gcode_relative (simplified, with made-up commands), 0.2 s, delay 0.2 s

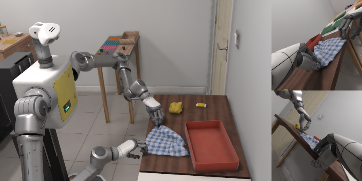R 476 -64 777, 53 36 -77, 63 44 64, 34, tips 15 26 134, 25 76 136, 7 77 135, -11 73 131. L 543 144 815, 23 -21 -95, -70 64 -31, 0, tips 18 -47 135, 23 -56 136, 6 -52 136, -11 -51 132. Base. Camera 670 -1062 1681, -17 86 -47, 99 15 -8

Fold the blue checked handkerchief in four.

T1 G91 G1 X-1.3 Y-1.2 Z2.9 A0.0 B0.0 C0.0 S17.9
T1 M100 (thumb) 0.5 3.2 -0.6
T1 M100 (index) 0.2 -2.5 0.0
T1 M100 (middle) 0.0 -3.5 -0.2
T1 M100 (ring) 0.0 -2.7 0.0
T2 G91 G1 X-2.0 Y-1.3 Z-0.8 A-0.1 B0.0 C0.5 S0.0
